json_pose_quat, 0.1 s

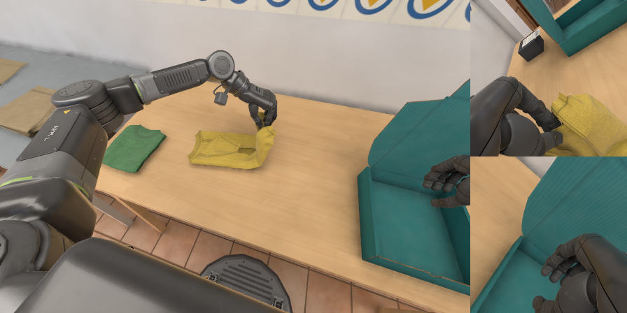R 377 -317 203, 0 0 -100, 100 0 0, 26, tips 15 26 124, 21 68 125, 4 67 126, -13 67 122, -28 70 109. L 525 76 150, 3 -18 -98, -18 97 -19, 0, tips 16 -36 125, 22 -51 126, 8 -50 127, -13 -48 122, -28 -49 110. Base. Head 18 51. Camera 87 23 565, 56 20 -80, 32 -95 -2
{"right": {"position": [0.377, -0.317, 0.203], "rotation": [0.000, -0.707, -0.708, 0.002], "gripper": 0.026, "thumb": [0.015, 0.026, 0.124], "index": [0.021, 0.068, 0.125], "middle": [0.004, 0.067, 0.126], "ring": [-0.013, 0.067, 0.122], "little": [-0.028, 0.070, 0.109]}, "left": {"position": [0.525, 0.076, 0.150], "rotation": [0.008, -0.092, 0.991, -0.093], "gripper": 0.000, "thumb": [0.016, -0.036, 0.125], "index": [0.022, -0.051, 0.126], "middle": [0.008, -0.050, 0.127], "ring": [-0.013, -0.048, 0.122], "little": [-0.028, -0.049, 0.110]}, "base": [0.000, 0.000, 0.000], "head": [0.322, 0.888]}

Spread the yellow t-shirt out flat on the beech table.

{"right": {"middle": [0.004, 0.068, 0.126], "little": [-0.028, 0.069, 0.109]}, "left": {"position": [0.524, 0.080, 0.152], "rotation": [0.009, -0.093, 0.991, -0.094], "thumb": [0.019, -0.071, 0.109], "index": [0.019, -0.031, 0.117], "middle": [0.005, -0.038, 0.120], "ring": [-0.013, -0.047, 0.122]}}
